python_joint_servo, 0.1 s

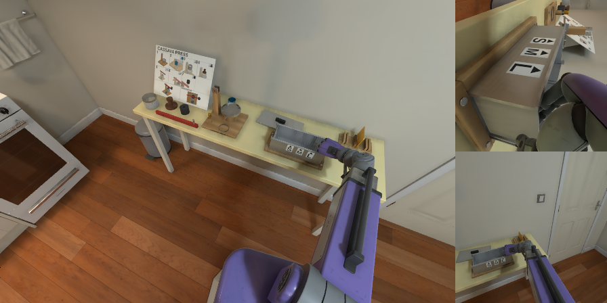R joints 21 77 58 61 -52 -146, 705 -106 85, 75 -15 -64, 20 98 0, 17, tips 15 32 122, 24 63 123, 6 64 123, -8 30 71, -18 31 63. Torso joints 646. Base. Head 16 53. Camera 27 191 818, 58 17 -80, 27 -96 0
arm.servo_j([0.363, 1.344, 0.058, 1.066, -0.915, -2.553])
arm.gripper.move(0.017)
arm.move_thumb(0.015, 0.032, 0.122)
arm.move_index(0.024, 0.063, 0.123)
arm.move_middle(0.006, 0.064, 0.123)
arm.move_ring(-0.008, 0.030, 0.071)
arm.move_little(-0.018, 0.031, 0.063)
torso.move(0.646)
base.move(0.000, 0.000, 0.000)
head.move(0.278, 0.925)

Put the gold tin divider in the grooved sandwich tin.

arm.servo_j([0.362, 1.359, 0.057, 1.056, -0.921, -2.536])
arm.gripper.move(0.018)
arm.move_index(0.024, 0.064, 0.123)
arm.move_middle(0.006, 0.065, 0.123)
arm.move_ring(-0.008, 0.030, 0.073)
arm.move_little(-0.018, 0.032, 0.069)
base.move(0.000, 0.000, -0.001)
